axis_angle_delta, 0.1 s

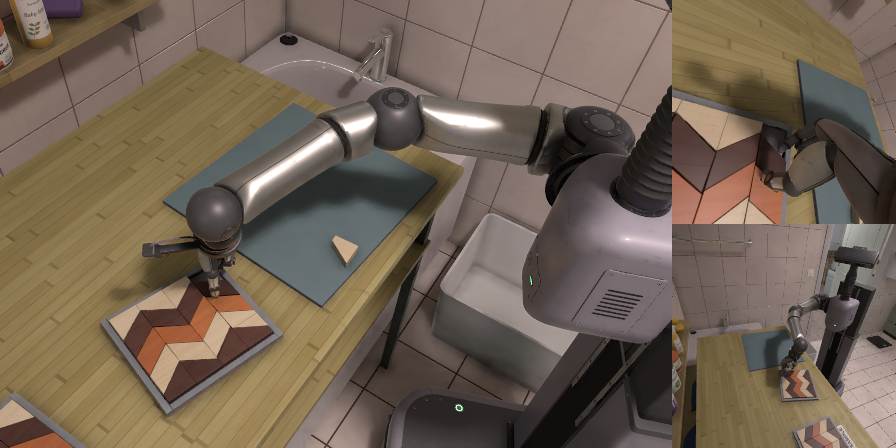R 573 29 830, -10 29 -95, 28 -91 -31, 19, tips 13 16 104, 12 59 106, 6 38 53, -8 36 47. Base. Camera 350 564 1618, 6 -66 -75, -98 -18 8

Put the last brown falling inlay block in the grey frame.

position: -0.3 -0.3 1.7; rotation: -0.47 0.04 0.88 1.1; gripper: 3.7; thumb: 0.0 -1.3 0.0; index: 0.1 1.5 -0.1; middle: 0.0 0.0 0.4; ring: 0.0 -0.2 0.4
